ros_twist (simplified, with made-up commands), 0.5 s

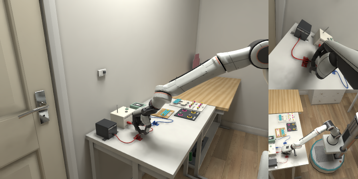R 731 173 18, 0 0 -100, 98 -18 0, 0, tips 25 56 155, 27 74 157, 9 64 89, -14 61 79, -31 59 72. Base. Camera 209 851 528, 62 -74 -28, -77 -64 -2

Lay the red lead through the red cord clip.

twist: {linear: {x: 0.001, y: 0.001, z: -0.036}, angular: {x: 0.00, y: 0.00, z: 0.00}}
gripper: {position: 0.000}
thumb: {thumb_x: 0.000, thumb_y: 0.000, thumb_z: 0.000}
index: {index_x: 0.000, index_y: 0.000, index_z: 0.000}
middle: {middle_x: 0.000, middle_y: 0.000, middle_z: 0.000}
ring: {ring_x: 0.000, ring_y: 0.000, ring_z: 0.000}
little: {little_x: 0.000, little_y: 0.000, little_z: 0.000}
cmd_vel: {linear: {x: 0.000, y: 0.000}, angular: {z: 0.000}}
